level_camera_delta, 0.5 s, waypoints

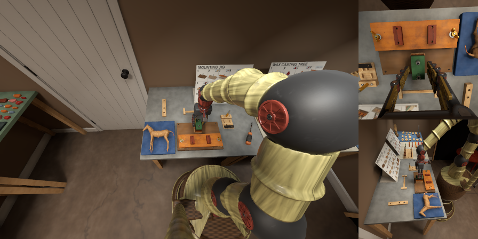R 132 692 398, 0 100 0, -100 0 -4, 54. Base. Head 0 58. Camera 802, 0 85 52, 100 0 0

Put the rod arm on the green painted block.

R451455536500430500500 B500500500
